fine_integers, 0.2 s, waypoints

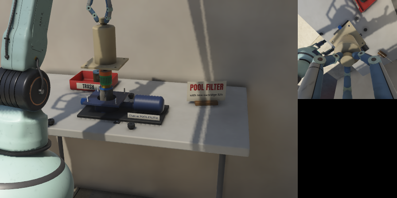R 456 41 1148, -1 1 -100, 54 -84 -1, 28, tips 0 -21 146, 19 11 146, -20 12 146. Base. Camera -736 -735 1389, 83 41 -38, 44 -90 -1
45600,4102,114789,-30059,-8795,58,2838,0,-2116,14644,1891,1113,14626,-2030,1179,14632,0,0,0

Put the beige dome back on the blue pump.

45561,4148,106174,-30037,-9189,13,1386,0,183,13446,-791,-459,12935,761,-587,12841,-6,-6,0
